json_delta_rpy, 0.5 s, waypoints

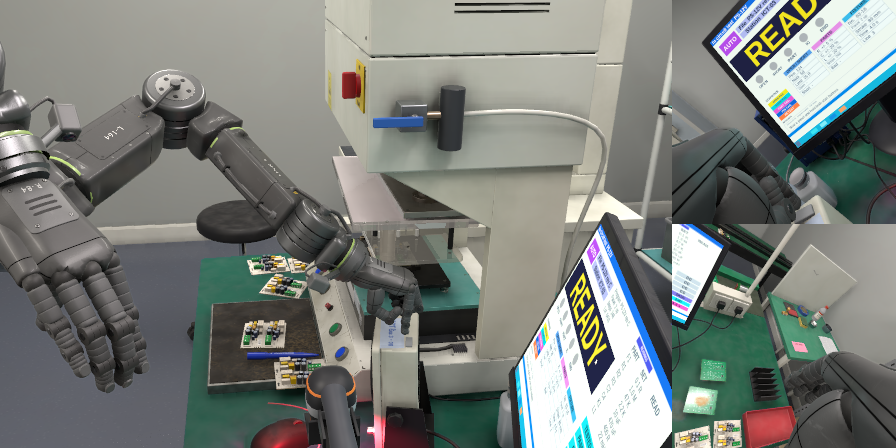R 476 38 497, 0 0 -100, 100 0 0, 81, tips 13 -10 103, 18 89 104, 3 90 105, -11 90 102, -24 88 86. L 424 576 233, 23 14 -96, -80 -53 -27, 0, tips 18 -37 67, 15 -39 104, 5 -36 63, -8 -33 56, -19 -33 51. Camera 871 -206 761, -55 75 -38, 81 59 0

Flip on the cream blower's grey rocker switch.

{"right": {"position": {"x": -0.6, "y": -1.5, "z": 0.6}, "rotation": {"roll": 0.1, "pitch": -0.1, "yaw": -0.1}}, "left": {"position": {"x": -53.6, "y": -31.8, "z": 62.0}, "rotation": {"roll": 6.9, "pitch": -9.9, "yaw": -0.8}, "thumb": {"thumb_x": 0.6, "thumb_y": -0.3, "thumb_z": 0.6}, "index": {"index_x": 0.1, "index_y": -0.6, "index_z": -0.2}, "middle": {"middle_x": 0.0, "middle_y": 0.1, "middle_z": 0.9}, "ring": {"ring_x": 0.0, "ring_y": 0.0, "ring_z": 0.2}, "little": {"little_x": 0.0, "little_y": 0.0, "little_z": -0.1}}}
